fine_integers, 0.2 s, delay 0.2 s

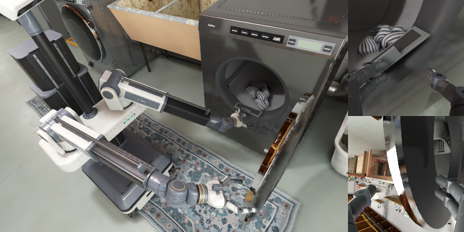R 876 79 760, 65 67 -36, -75 65 -14, 95, tips 0 -57 145, 12 55 147, -12 55 147. L 590 679 417, 15 88 -46, 76 -40 -51, 57, tips 0 38 145, 12 -36 146, -12 -37 146. Camera 970 -224 1504, -53 43 -73, 75 64 -16
87623,7906,75952,-8973,17457,4279,9456,0,-5657,14544,1152,5508,14682,-1152,5509,14682,59044,67860,41682,-19568,-8160,-6869,5725,0,3812,14539,1151,-3567,14626,-1152,-3679,14620

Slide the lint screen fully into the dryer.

87548,7894,76006,-8972,17458,4278,9491,0,-5661,14491,1151,5540,14650,-1151,5540,14650,58963,68729,41732,-19597,-8168,-6860,6038,0,3838,14541,1152,-4122,14807,-1152,-3707,14620
